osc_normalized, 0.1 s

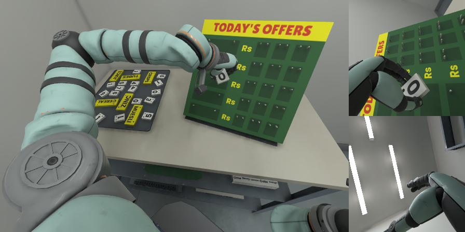R 289 -112 315, 15 44 89, 5 -90 44, 81, tips 13 -10 103, 18 89 104, 3 90 105. L 528 197 217, 47 25 -85, -74 64 -22, 33, tips 13 -15 104, 17 -60 105, 3 -61 105. Base. Head 39 42. Camera 142 54 481, 46 47 -76, 62 -78 -10

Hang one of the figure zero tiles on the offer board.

[0.000, 0.000, 0.000, 0.000, 0.000, 0.000, -1.00, 0.000, 0.000, 0.000, 0.000, 0.000, 0.000, 0.000, 0.000, 0.000, 0.039, -0.174, -0.015, 0.077, -0.041, -0.132, 0.55, 0.000, 0.000, 0.000, 0.000, 0.000, 0.000, 0.000, 0.000, 0.000, 0.000, 0.000, 0.000, 0.000, 0.000]
